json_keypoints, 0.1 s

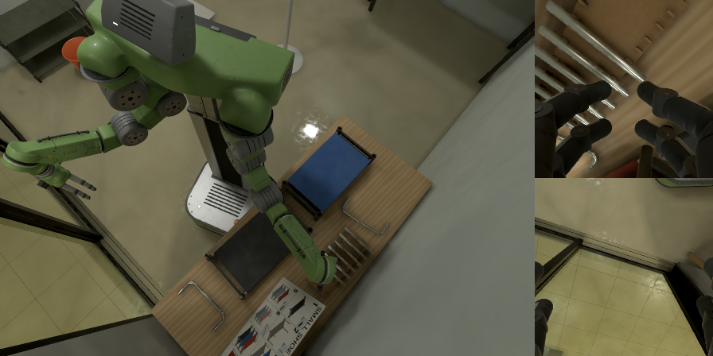R 371 -386 239, 0 0 -100, 0 100 0, 126, tips 18 -74 147, 18 74 147, -18 74 147, -18 -74 147. L 248 578 107, -25 16 -96, 22 -95 -22, 20, tips 19 18 147, 18 -18 147, -18 -18 147, -18 18 146. Base. Camera 437 383 1303, -33 -11 -94, -39 92 3
{"right": {"points": [370.7, -386.3, 359.3, 370.5, -459.4, 239.4, 370.5, -313.3, 239.3], "thumb": [18.4, -73.8, 146.7], "index": [18.4, 73.6, 146.7], "middle": [-18.4, 73.6, 146.7], "ring": [-18.4, -73.6, 146.7]}, "left": {"points": [277.4, 559.0, 221.7, 252.0, 559.2, 102.7, 243.2, 597.6, 111.5], "thumb": [18.5, 18.1, 146.9], "index": [18.4, -18.3, 146.5], "middle": [-18.4, -18.1, 146.5], "ring": [-18.4, 18.1, 146.2]}, "base": [0.0, 0.0, 0.000]}

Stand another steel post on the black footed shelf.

{"right": {"points": [370.6, -386.3, 359.3, 370.5, -459.4, 239.4, 370.5, -313.3, 239.3]}, "left": {"points": [273.6, 573.9, 214.1, 255.9, 570.4, 93.8, 240.6, 607.0, 101.7], "thumb": [18.6, 17.8, 146.4], "index": [18.4, -17.8, 146.4], "middle": [-18.4, -17.9, 146.5], "ring": [-18.4, 17.9, 146.2]}}
